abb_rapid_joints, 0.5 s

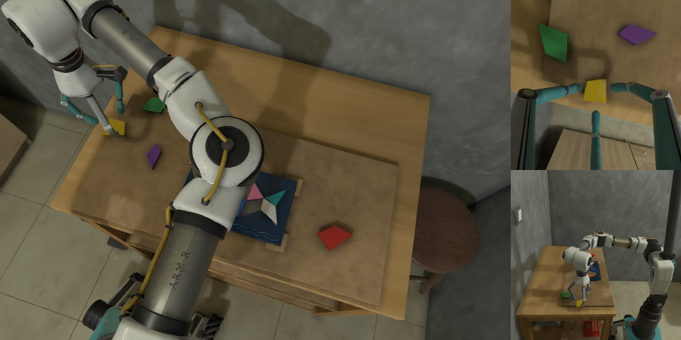R joints 106 0 -83 74 -88 98 80, 530 179 51, 0 0 -100, -100 10 0, 55, tips 0 -34 199, 29 17 200, -29 17 200. Torso joints 198. Base. Camera 292 -288 734, 37 15 -92, 44 -90 3
MoveAbsJ [105.7,-0.1,-83.1,74.1,-88.2,97.6,80.1], vmax, fine, tool0;
g_MoveTo 55.3;
Set_thumb [0.0,-34.1,199.5];
Set_index [29.4,17.3,199.5];
Set_middle [-29.5,17.0,199.8];
Set_torso [198.5];
Set_base [0.0,0.0,0.0];

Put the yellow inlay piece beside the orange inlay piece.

MoveAbsJ [104.0,0.3,-84.3,74.8,-89.5,96.0,80.2], vmax, fine, tool0;
Set_thumb [0.0,-33.3,199.5];
Set_index [29.6,17.5,199.6];
Set_middle [-29.6,17.2,199.8];
